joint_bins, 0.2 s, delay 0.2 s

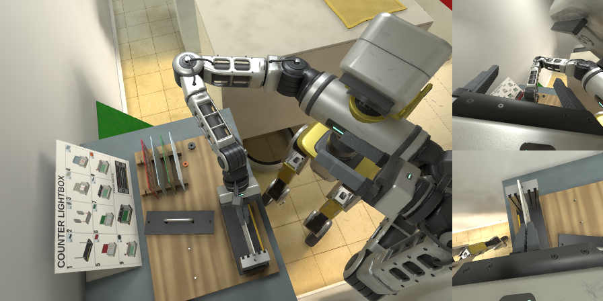R joints 99 50 -103 124 -99 47 18, 418 -68 1041, 30 50 -81, 86 -51 0, 2. L joints 74 2 0 119 92 -92 160, 298 18 1430, 0 -100 -6, -84 3 -53, 110. Torso joints 470. Base. Camera 576 43 1845, -31 -34 -89, -69 72 -3

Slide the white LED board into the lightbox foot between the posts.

125 128 128 127 125 126 128 0 130 128 128 126 128 128 128 255 126 128 128 128
